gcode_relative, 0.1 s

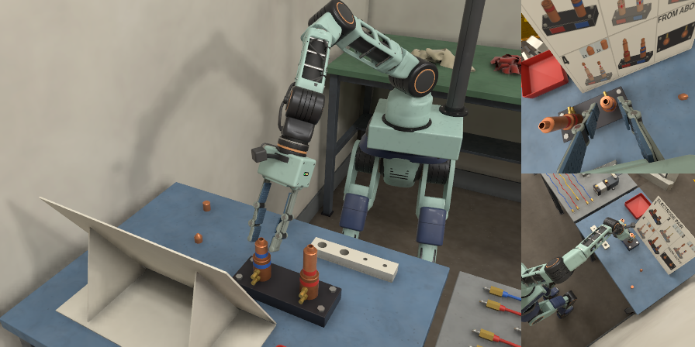R 730 -217 127, 46 -16 -88, -32 -95 0, 42. Camera 1476 60 772, -80 -30 -53, -34 94 -3

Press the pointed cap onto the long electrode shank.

G91 G1 X-17.2 Y0.5 Z7.7 A-0.3 B-0.4 C-1.0 S42.4
